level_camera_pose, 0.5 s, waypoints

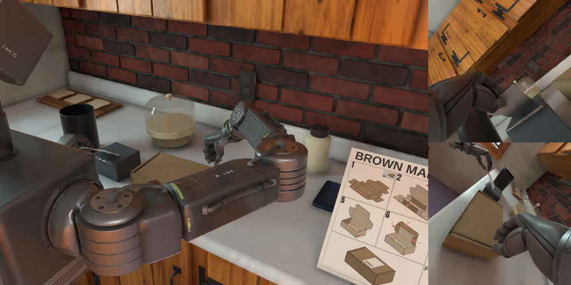R -3 546 941, -6 100 6, -71 -9 70, 7, tips 12 29 104, 18 49 105, 3 49 105, -11 50 102, -23 52 91. L -392 555 1039, 49 51 71, -29 86 -42, 0, tips 13 -34 104, 18 -44 104, 3 -43 105, -10 -40 101, -23 -40 92. Base. Camera 1589, 0 46 89, 100 0 0
R499637485494600506429491570007t500500500i500500500m500500500r500500500l500500500 L402639510549551571471586458000t500500500i500500500m500500500r500500500l500500500 B500500500

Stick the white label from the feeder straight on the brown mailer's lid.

Rr500501500 L400630506549551571471586459000t501492497i499505498m500503499r500501499
